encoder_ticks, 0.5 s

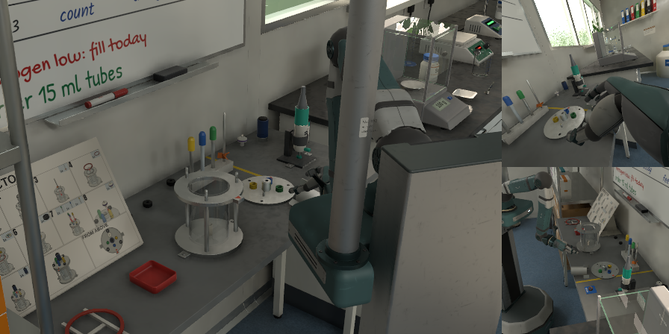R joints 5 64 131 -90 64, 548 -7 127, 74 48 -47, 61 -78 17, 47, tips 15 4 124, 15 89 125, 6 44 74. Torso joints 747. Base. Camera -896 620 956, 85 -28 -45, -30 -95 2
2107,2777,3544,1028,2778,47,15,4,124,15,89,125,6,44,74,747,0,0,2048

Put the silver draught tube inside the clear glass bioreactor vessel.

2188,2978,3388,871,2970,47,15,5,124,15,90,125,6,44,74,747,0,0,2048
